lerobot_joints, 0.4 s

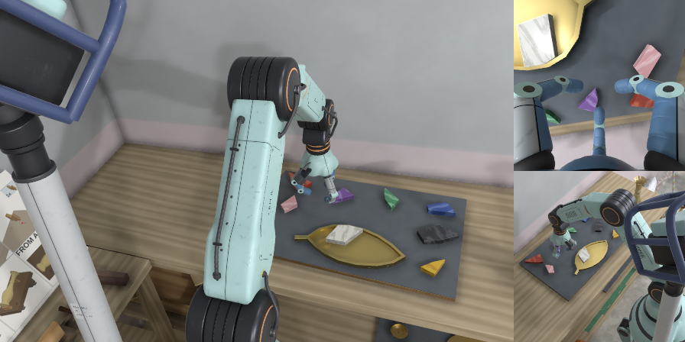R joints 7 31 96 1 45 -44, 505 -68 77, 0 0 -100, 81 59 0, 50, tips 0 -33 135, 28 16 133, -28 16 134. Torso joints 272. Base. Camera -402 -207 900, 74 25 -62, 22 -97 -13
{"j1.pos": 7.4, "j2.pos": 30.7, "j3.pos": 96.2, "j4.pos": 1.3, "j5.pos": 44.9, "j6.pos": -44.3, "grip.pos": 35, "thumb_x.pos": 0.0, "thumb_y.pos": -33.2, "thumb_z.pos": 134.5, "index_x.pos": 28.3, "index_y.pos": 16.2, "index_z.pos": 133.3, "middle_x.pos": -28.1, "middle_y.pos": 16.3, "middle_z.pos": 133.7, "t1.pos": 272.4, "forward.pos": 0.0, "left.pos": 0.0, "turn_left.pos": 0.0}

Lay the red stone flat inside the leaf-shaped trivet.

{"j1.pos": 0.4, "j2.pos": 43.0, "j3.pos": 76.3, "j4.pos": 0.1, "j5.pos": 52.1, "j6.pos": -44.8, "grip.pos": 35, "thumb_x.pos": 0.0, "thumb_y.pos": -32.2, "thumb_z.pos": 133.9, "index_x.pos": 28.3, "index_y.pos": 17.2, "index_z.pos": 133.3, "middle_x.pos": -28.5, "middle_y.pos": 16.3, "middle_z.pos": 134.1, "t1.pos": 272.3, "forward.pos": -0.1, "left.pos": 0.0, "turn_left.pos": 0.0}
